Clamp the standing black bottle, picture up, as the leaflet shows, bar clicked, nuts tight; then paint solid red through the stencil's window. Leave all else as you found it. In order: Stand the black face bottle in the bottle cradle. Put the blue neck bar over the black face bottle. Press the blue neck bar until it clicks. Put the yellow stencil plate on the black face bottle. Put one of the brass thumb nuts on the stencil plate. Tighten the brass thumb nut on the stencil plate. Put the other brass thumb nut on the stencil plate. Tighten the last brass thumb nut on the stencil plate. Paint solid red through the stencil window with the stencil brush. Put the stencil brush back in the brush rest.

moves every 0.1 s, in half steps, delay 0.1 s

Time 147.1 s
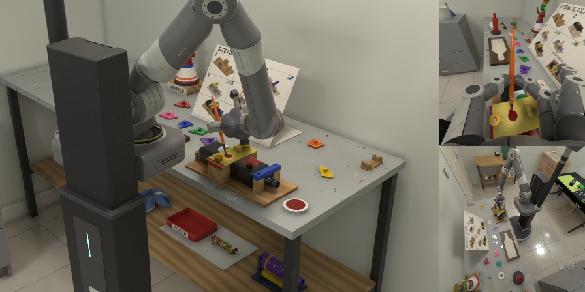C526 R500691680455538581587500549004t500485675i530598675m500513677r470608670e498574604

R492482523485500492500
R484478538480500487500
R482474545475500485500
R485476540475500486500
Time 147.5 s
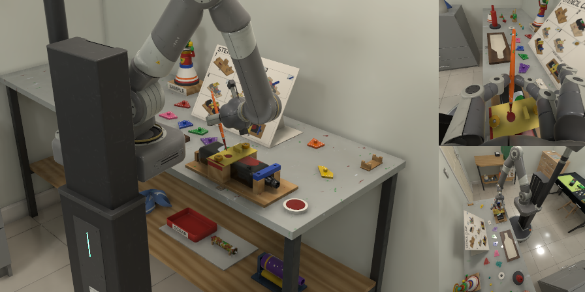C526 R499687685457548576587500549004t500485675i530598675m500513677r470608670e488565613

R488482531483500491500
R496490514492500494500
hold
R500500500
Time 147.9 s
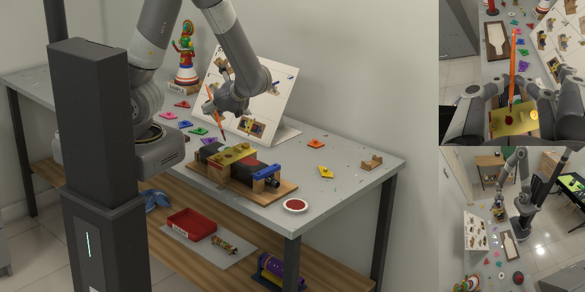C526 R496683691462562568587500549004t500485675i530598675m500513677r470608670e473558624

hold
hold
R520504498494504502500
R543510498487510504500
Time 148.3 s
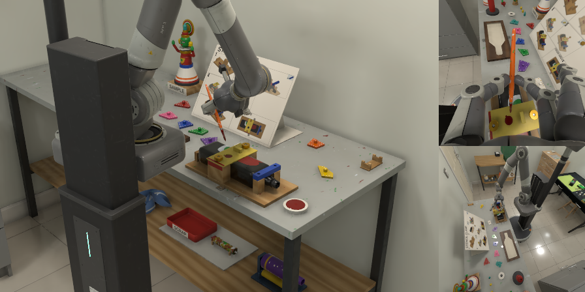C526 R496683691462562569587500549004t500485675i530598675m500513677r470608670e473558624

R568516499479514506500
R585518498473518506500
R593520496471520507500
R595520497472522504500
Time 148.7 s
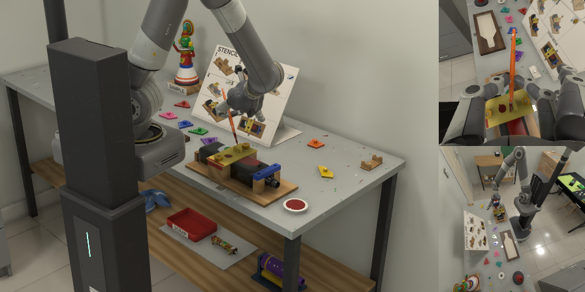C526 R510687690465570562591511539004t500485675i530598675m500513677r470608670e479560625

R597522497471524502500
R597522497471524502500
R595522497471526502500
R597522497473526500500
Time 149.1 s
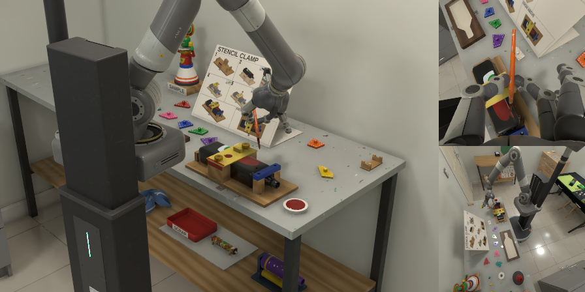C526 R532692689472581551596521519004t500485675i530598675m500513677r470608670e489564628

R597520497472526498500
R595520497472526498500
R596522499474528497500
R597524497476528495500
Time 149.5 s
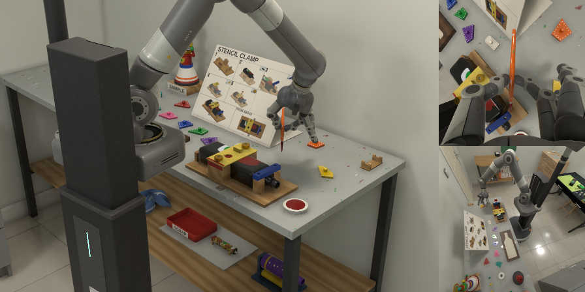C526 R554697688480590538597524495004t500485675i530598675m500513677r470608670e498570635

R597522497476528495500
R595522497477530494500
R595522497477530492500
R595522497476530490500
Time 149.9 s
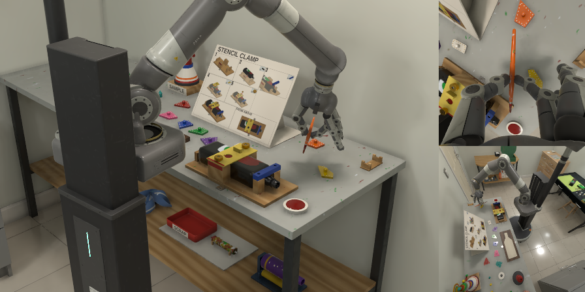C526 R575702687488596525593519470004t500485675i530598675m500513677r470608670e507578645

R596522499478530490500
R596524499480528489500
R597524497480528489500e538564543
R595524497480530487500e537570541
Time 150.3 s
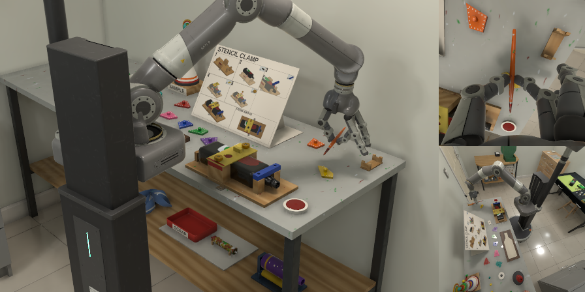C526 R597708686498599510585507447004t500485675i530598675m500513677r470608670e515590656

R593526498481530485500e533578542
R585530498483526486500e532584538
R560536499488518489500
R534538496494510493500
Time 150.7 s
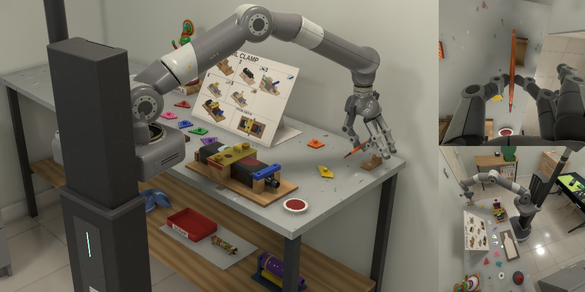C526 R617713685507600495571492430004t500485675i530598675m500513677r470608670e524608665

R512524499499504496500
hold
hold
R500500500499500498500
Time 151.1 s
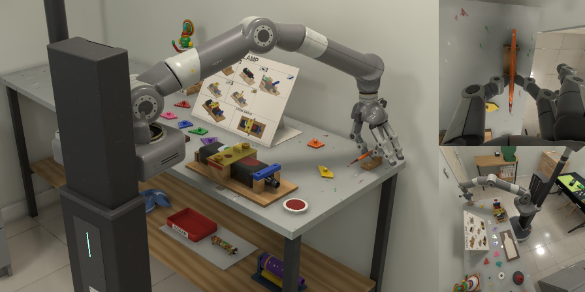C526 R622719685509599492567488427004t500485675i530598675m500513677r470608670e526615667

hold
hold
hold
R509506508
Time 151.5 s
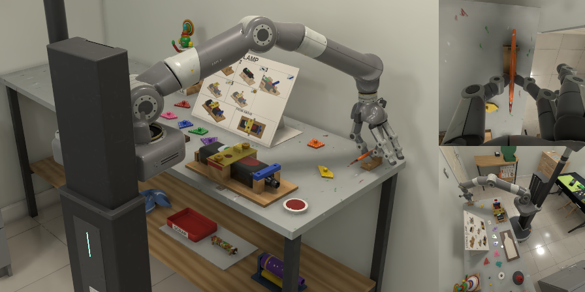C526 R622719685510599492567488427004t500485675i530598675m500513677r470608670e526615667

R518514518
R520522519
R520522517
R513522509
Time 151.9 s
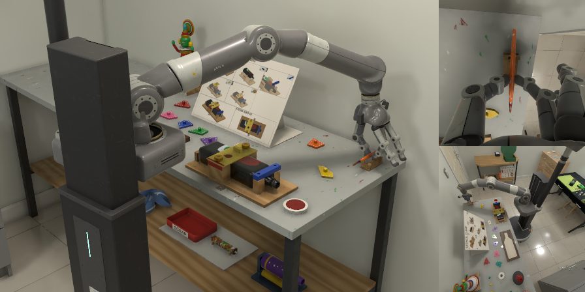C526 R625722688510599492567488427004t500485675i530598675m500513677r470608670e528622668

R505520503
R500512500
hold
hold
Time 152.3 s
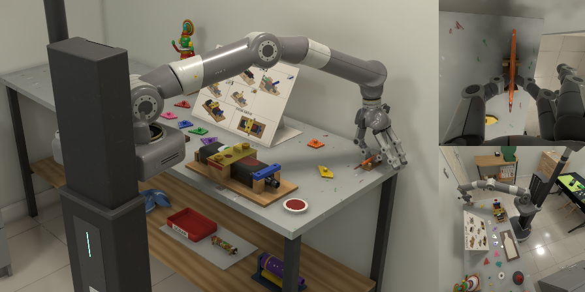C526 R627726689510599492567488427004t500485675i530598675m500513677r470608670e530627668

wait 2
Rt500517492m500470483
Rt500506498m500489496
Rt500499500m500501500
Rt500498500m500502500
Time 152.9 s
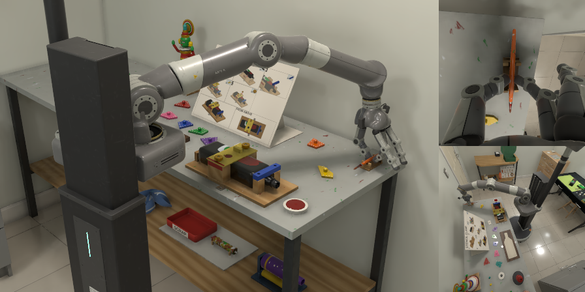C526 R627726689510599492567488427006t500484675i530598675m500513678r470608670e529627668

Rt500497500m500503500
Rt500496500m500503500
Rt500487500i500513492m500513500r500508494
Ri500516490m500512500r500507495
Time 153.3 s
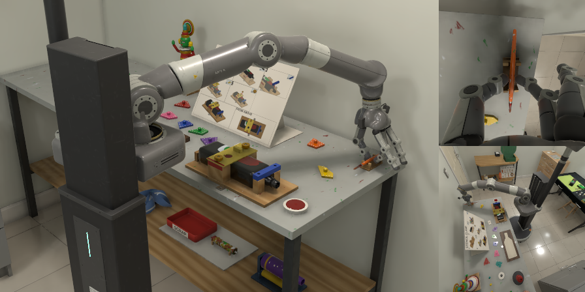C526 R627726689510599492567488427014t500480675i530598675m500517678r470608670e529626668

Rt500491500i500516490r500512490
Ri500515489
Ri500511491r500509493
Rr500508493
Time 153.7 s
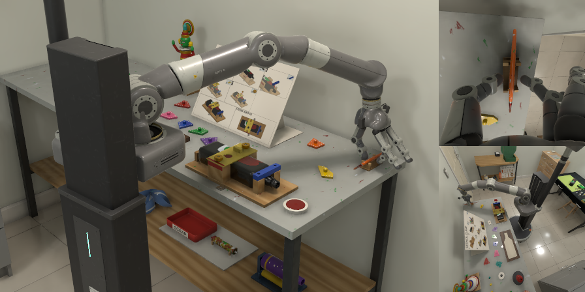C526 R627726689510599492567488427035t500470676i530619662m500528678r470615665e529626668

R500498500i500504496r500508493
Rr500505496
R500494500r500505496
R500478500r500505496
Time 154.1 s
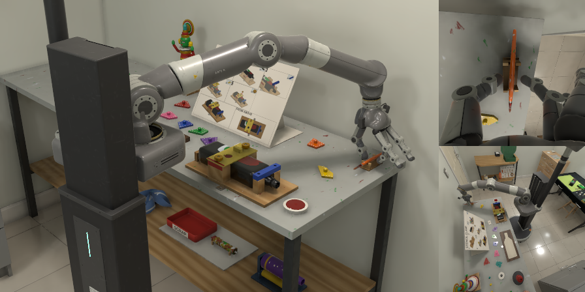C526 R627725689510599492567488427036t500470676i530624657m500529678r470621660e529626668

R500454500
R498428499
R494412493
R483408484
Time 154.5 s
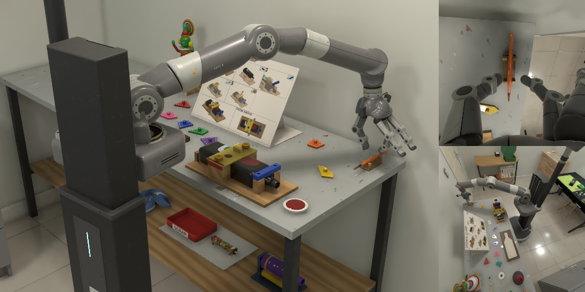C526 R626713689510599492567487427036t500469676i530624657m500529678r470624657e528621668

R471412473
R465416465
R462420463
R468436470
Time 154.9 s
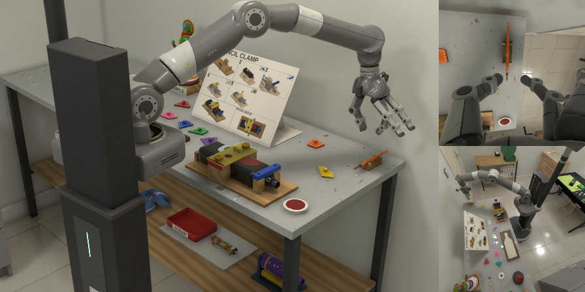C526 R620694683511599493567487427036t500469676i530624657m500529678r470625657e521603665

R477454478
R488478489
hold
hold
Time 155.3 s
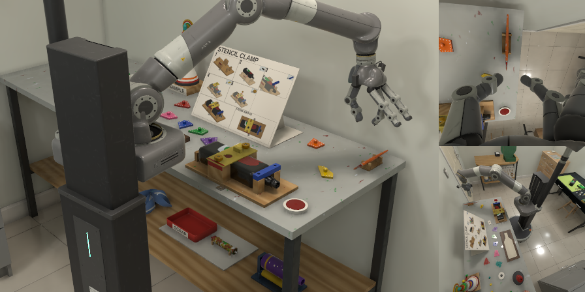C526 R616685679510599492567487427036t500469676i530624657m500529678r470625657e515593663

hold
hold
hold
hold
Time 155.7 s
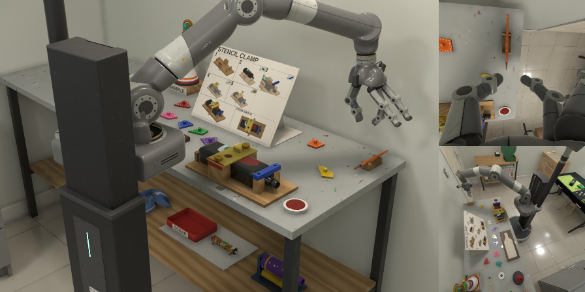C526 R616686679510599492567488427036t500469676i530624657m500529678r470625657e515594663

hold
hold
hold
hold
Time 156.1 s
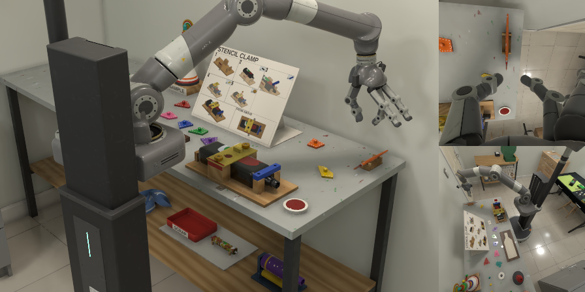C526 R616686679510599492567488427036t500469676i530624657m500529678r470625657e515594663

done
